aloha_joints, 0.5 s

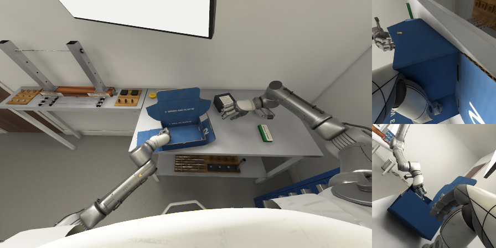R joints 29 59 -31 83 131 -69 -92, 578 -305 912, 12 49 -86, -5 87 49, 53, tips 13 16 134, 25 84 136, 6 85 136, -12 86 131. L joints 5 25 -46 101 -18 -19 -36, 583 78 828, 92 6 -39, -6 100 1, 0, tips 17 -43 133, 18 -55 135, 7 -48 68, -11 -47 60. Torso joints 800. Base. Head -6 53. Camera 125 -11 1490, 60 -6 -80, -11 -99 0
[0.084, 0.434, -0.803, 1.765, -0.311, -0.325, -0.621, 0.00, 0.017, -0.043, 0.133, 0.018, -0.055, 0.135, 0.007, -0.048, 0.068, -0.011, -0.047, 0.060, 0.504, 1.031, -0.537, 1.457, 2.290, -1.205, -1.607, 0.51, 0.013, 0.016, 0.134, 0.025, 0.084, 0.136, 0.006, 0.085, 0.136, -0.012, 0.086, 0.131, 0.800, 0.000, 0.000, 0.000, -0.109, 0.923]

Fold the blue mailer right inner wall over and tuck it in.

[0.032, 0.369, -0.733, 1.697, -0.396, -0.193, -0.668, 0.00, 0.022, -0.080, 0.113, 0.026, -0.017, 0.112, 0.007, -0.047, 0.068, -0.011, -0.046, 0.060, 0.559, 0.825, -0.529, 1.121, 2.334, -1.411, -1.865, 0.52, 0.013, 0.016, 0.134, 0.025, 0.085, 0.136, 0.006, 0.086, 0.136, -0.012, 0.087, 0.131, 0.797, 0.000, 0.000, 0.000, -0.109, 0.923]
